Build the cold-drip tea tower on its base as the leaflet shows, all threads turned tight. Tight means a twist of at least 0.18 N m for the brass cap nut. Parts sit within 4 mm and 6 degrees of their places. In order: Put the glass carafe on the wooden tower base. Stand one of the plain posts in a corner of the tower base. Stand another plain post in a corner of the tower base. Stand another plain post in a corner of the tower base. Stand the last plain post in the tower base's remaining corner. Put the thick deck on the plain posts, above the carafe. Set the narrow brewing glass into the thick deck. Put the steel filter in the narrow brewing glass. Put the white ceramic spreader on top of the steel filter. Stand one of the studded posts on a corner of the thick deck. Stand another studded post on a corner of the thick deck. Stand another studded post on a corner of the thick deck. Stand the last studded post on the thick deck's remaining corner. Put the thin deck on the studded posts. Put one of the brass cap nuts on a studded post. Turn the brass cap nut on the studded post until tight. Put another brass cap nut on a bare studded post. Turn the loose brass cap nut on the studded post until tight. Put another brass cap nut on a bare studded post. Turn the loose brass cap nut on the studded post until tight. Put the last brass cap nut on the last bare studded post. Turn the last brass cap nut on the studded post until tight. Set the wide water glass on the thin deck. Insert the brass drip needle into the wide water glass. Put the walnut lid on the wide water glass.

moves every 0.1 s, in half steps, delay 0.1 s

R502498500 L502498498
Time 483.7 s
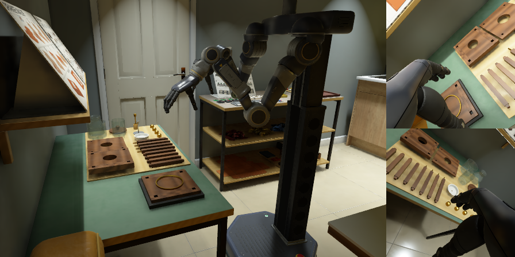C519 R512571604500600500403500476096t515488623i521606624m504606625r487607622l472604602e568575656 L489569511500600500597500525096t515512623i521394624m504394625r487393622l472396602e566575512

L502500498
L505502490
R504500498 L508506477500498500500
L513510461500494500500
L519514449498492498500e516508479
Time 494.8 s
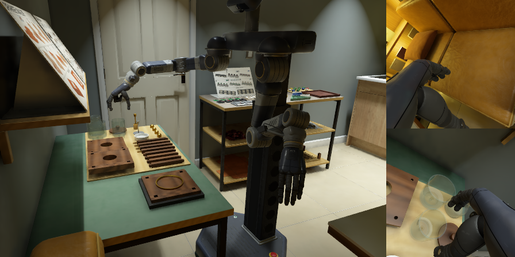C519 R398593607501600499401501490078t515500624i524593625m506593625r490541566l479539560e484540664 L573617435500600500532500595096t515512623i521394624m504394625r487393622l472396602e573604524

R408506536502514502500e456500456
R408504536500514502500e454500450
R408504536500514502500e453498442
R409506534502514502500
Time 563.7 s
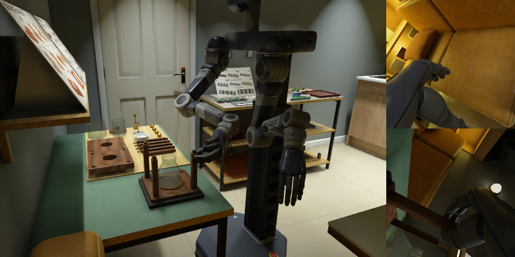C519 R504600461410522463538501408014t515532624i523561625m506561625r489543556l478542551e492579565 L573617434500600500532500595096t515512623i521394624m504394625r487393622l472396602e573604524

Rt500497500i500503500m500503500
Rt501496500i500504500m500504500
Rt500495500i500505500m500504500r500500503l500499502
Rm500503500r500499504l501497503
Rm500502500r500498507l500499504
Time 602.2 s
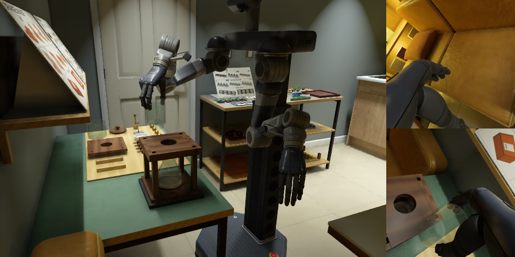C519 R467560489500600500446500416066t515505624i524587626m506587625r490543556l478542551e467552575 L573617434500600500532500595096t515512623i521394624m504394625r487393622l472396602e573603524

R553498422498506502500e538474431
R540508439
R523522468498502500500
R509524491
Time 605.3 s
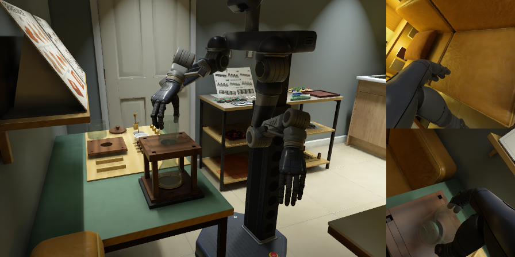C519 R479571470501600499441500419070t515504624i524589625m506588625r490543556l478542551e476554561 L573617434500600500532500595096t515512623i521394624m504394625r487393622l472396602e573604524

Rt500496500i500504500m500504500
Rt500492500i500509500m500509500r500498503l500499502
Ri500507500r500499503l501498505
Rr500498506
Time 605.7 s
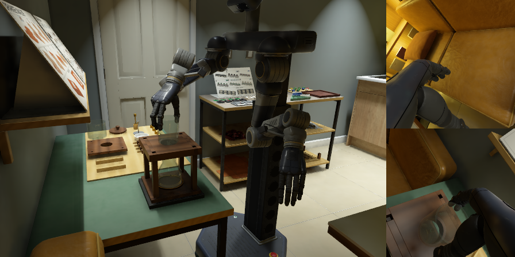C519 R479572471501600500441500419084t515497624i524597626m506596626r490542558l478541553e476554562 L573617434500600500532500595096t515512623i521394624m504394625r487393622l472396602e573604524

Rr500499504l500499502
R500496502l500500502
R500486502t500501500r500500502
R502474502r500500502
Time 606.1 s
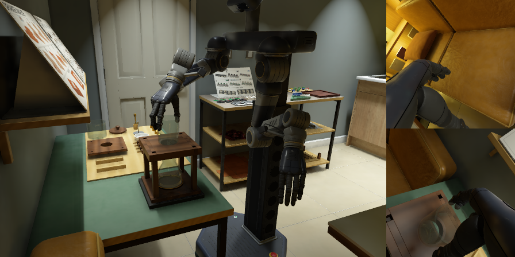C519 R479571471501600500441500419089t515495624i524598626m506598625r490541562l478539557e476554561 L573617434500600500532500595096t515512623i521394624m504394625r487393622l472396602e573604524

R502464504r500500502l500500502
R502460504r500500502
R502464502e497474494
R502472502r500499501l501500501
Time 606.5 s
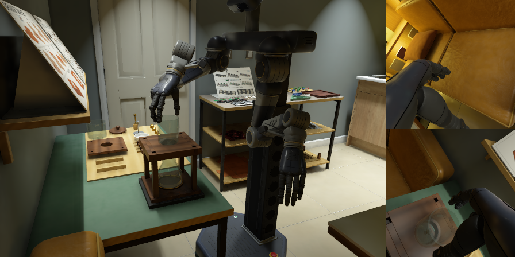C519 R479564471501600499441500419088t515496624i524598626m506598625r490541565l478539559e476550560 L573617434500600500532500595096t515512623i521394624m504394625r487393622l472396602e573604524

hold
Rr500500501
R500498502
hold
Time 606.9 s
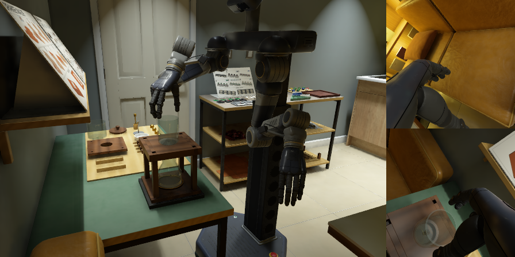C519 R479561471501600500441500419088t515496624i524598626m506598625r490540566l479539560e475547559 L573617434500600500532500595096t515512623i521394624m504394625r487393622l472396602e573603524

R501498506t500504500i500496500m500496500
R496498522t500512500i500489500m500488500
R486498541500498500500t500512500i500489500m500488500
R476496564t500511500i500489500m500488500
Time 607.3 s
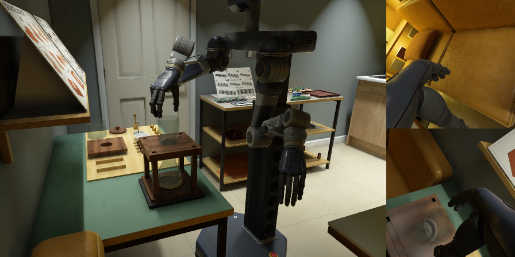C519 R478561473501600500441500419072t515504625i524590626m506590626r490540566l479539560e475548560 L573617434500600500532500595096t515512623i521394624m504394625r487393622l472396602e573603524

R468496584500496500500t500511500i500489500m500488500
R466498593t500511500i500489500m500488500e466524571
R465500597500496500500t500510500i500489500m500493500
R465504597t500502500i500494500m500495500
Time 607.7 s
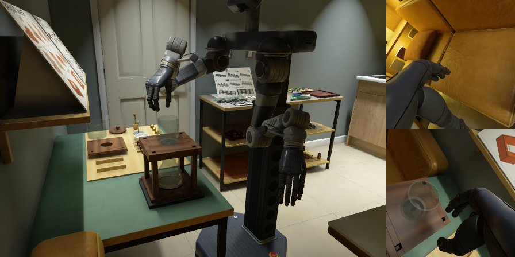C519 R471561491501600499443499418044t515517625i524577626m506575626r490540566l479539560e468553573 L573617435500600500532500595096t515512623i521394624m504394625r487393622l472396602e573604524

R463508597502496500500t500503500i500496500m500497500
R463512597502496500500t500501499i500498499
R465516597502496500500t501510498i499494499m500495498r500500498l500500498e496534586
R465522595t500502500i500499500m500498500r499500500l500499500e504534587
